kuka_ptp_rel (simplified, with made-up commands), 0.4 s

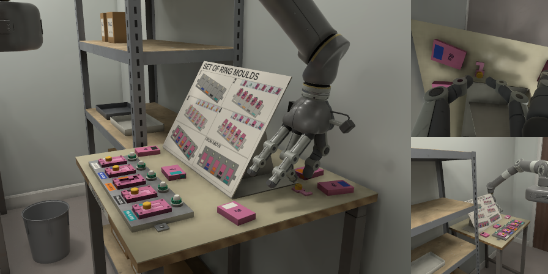R joints 43 81 43 67 145 -65 16, 673 -200 49, -5 8 -100, -99 -12 4, 27, tips 0 -26 176, 30 124 157, 0 24 178, -30 124 157. Torso joints 981. Base. Camera 95 -827 376, 45 85 -28, 89 -46 0

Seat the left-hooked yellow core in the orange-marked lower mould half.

PTP_REL {A1 0.11, A2 0.56, A3 0.37, A4 -0.26, A5 -0.61, A6 -0.12, A7 -1.99}
GRIP(26.7)
